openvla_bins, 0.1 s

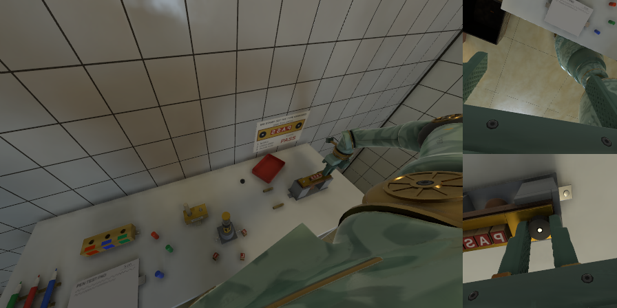R 466 88 748, -1 70 71, 92 -27 28, 22. L -550 66 -14, 0 70 71, 85 -37 37, 110. Base. Head -31 45. Camera 1487, 0 -70 -71

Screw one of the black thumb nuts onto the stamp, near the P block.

128 128 128 128 146 146 0 128 128 128 128 128 128 255 128 128 128 128 128
